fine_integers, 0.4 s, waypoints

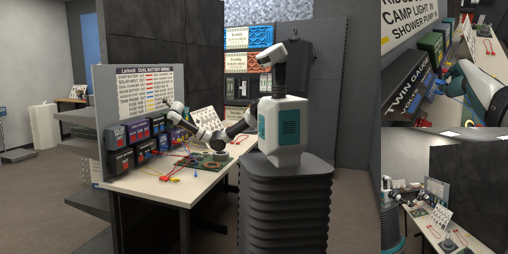R 511 -588 1063, 52 -32 -79, -51 -86 1, 1, tips 16 35 124, 17 58 125, 7 45 62, -10 43 56, -22 42 51. Base. Camera 481 1209 1453, -6 -98 -21, -100 7 -2
51058,-58799,106304,27150,-7478,9167,147,1603,3533,12430,1656,5831,12503,651,4529,6244,-1044,4299,5557,-2205,4197,5102,0,0,0

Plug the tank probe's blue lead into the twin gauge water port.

51814,-59199,106374,27082,-7966,8757,18,2003,5933,11430,1972,3698,11604,648,4478,6268,-1020,4249,5569,-2135,4106,5174,6,-1,0
